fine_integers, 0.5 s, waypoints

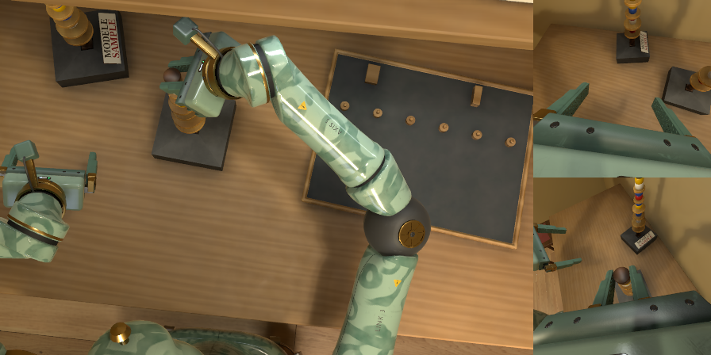R 628 51 311, 17 68 -72, 97 -24 0, 25. L 503 248 218, 64 24 -73, 8 -97 -24, 110. Base. Camera 323 -120 1154, 19 2 -98, 10 -100 0
62777,5142,31080,-20058,-15696,-8186,2539,50345,24799,21788,-27052,124,-9971,11000,0,0,0

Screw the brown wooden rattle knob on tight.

62647,5340,31108,-27753,-4117,-11412,1994,50357,24843,21766,-27047,119,-9967,11000,1,3,-1
